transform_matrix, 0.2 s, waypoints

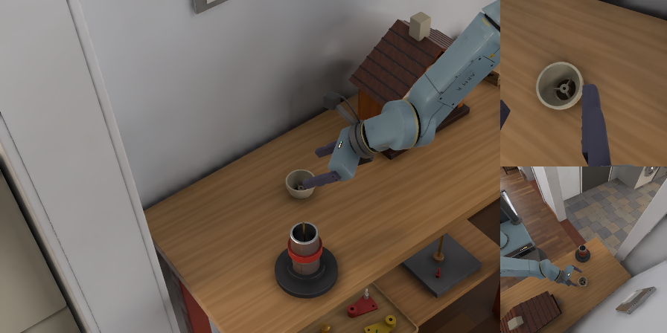R 639 310 81, 65 47 -59, 59 -81 0, 72. Camera -135 897 1080, 60 -34 -72, -56 -82 -9
matrix: 0.481 0.588 0.650 0.639 0.349 -0.809 0.474 0.310 0.804 -0.001 -0.594 0.081; gripper: 0.072

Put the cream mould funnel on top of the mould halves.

matrix: 0.480 0.588 0.651 0.653 0.348 -0.809 0.474 0.320 0.805 -0.001 -0.593 0.072
